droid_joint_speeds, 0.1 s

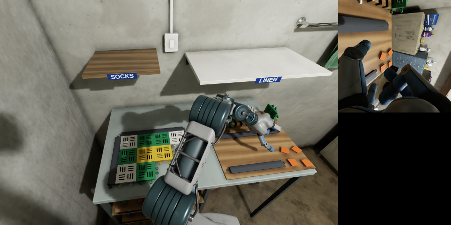R joints -49 90 45 83 47 7 72, 440 -421 963, -11 -85 -52, -70 -30 65, 51, tips 0 -87 158, -24 0 96, 0 -17 125, -87 0 158. Torso joints 562. Base. Camera 22 151 1540, 73 -11 -67, -15 -99 0

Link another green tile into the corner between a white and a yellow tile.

[0.99, -1.06, 0.79, -1.12, 0.99, -0.05, 0.08, 0.70, 0.000, 0.000, 0.000, 0.000, 0.000, 0.000, 0.000, 0.000, 0.000, 0.000, 0.000, 0.000, -0.001, 0.000, 0.000, 0.00]
